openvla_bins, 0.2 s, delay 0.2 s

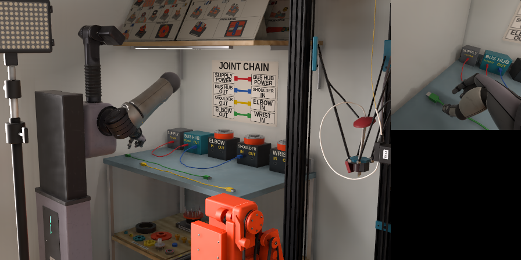R -301 79 2357, -45 70 56, 69 -12 71, 17, tips 13 19 105, 13 59 105, 5 37 62, -8 34 56. Base. Camera 1401, 0 -99 -17

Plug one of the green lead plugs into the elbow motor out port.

122 136 141 128 132 127 54 128 128 128 128 128 128 128 128 128 128 128 128 128 128 128
